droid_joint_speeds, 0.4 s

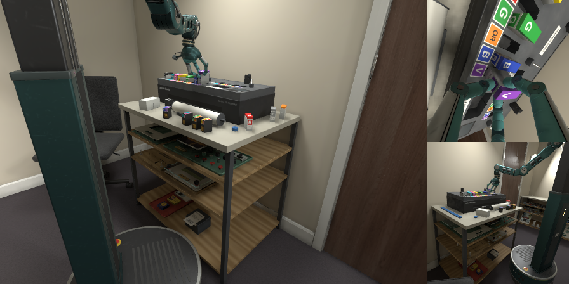R joints -54 37 61 6 -101 34, 430 442 983, 50 24 -83, 78 27 56, 20, tips 0 -14 150, 17 10 152, -18 10 151. Torso joints 830. Base. Camera 31 -715 1107, 35 85 -38, 93 -38 2

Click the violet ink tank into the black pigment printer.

[-0.05, 0.04, -0.08, -0.09, -0.02, 0.04, 0.97, 0.000, 0.000, 0.000, 0.000, 0.000, 0.000, 0.000, 0.000, 0.000, 0.000, 0.000, 0.000, 0.000]
